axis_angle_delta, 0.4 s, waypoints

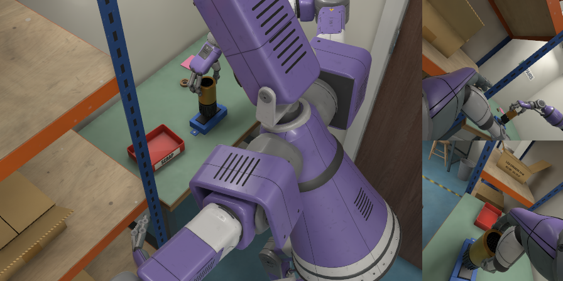R 433 -268 157, 0 0 -100, 35 94 0, 51, tips 15 14 124, 24 80 125, 6 80 125, -10 43 56. L 229 243 230, 4 -100 -3, -100 -3 -8, 96, tips 15 12 123, 21 -106 124, 4 -106 125, -13 -107 122. Base. Camera -139 626 1170, 34 -54 -77, -86 -50 -3

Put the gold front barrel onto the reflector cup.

right position: -0.1 -0.1 -0.1; rotation: 0.00 0.00 -1.00 40.1; gripper: 3.6; thumb: 0.1 1.8 -0.3; index: -0.1 -0.9 -0.1; middle: 0.0 -0.8 -0.2; ring: 0.0 0.0 0.0
left position: 0.0 0.0 0.0
base: 0.0 0.0 0.0
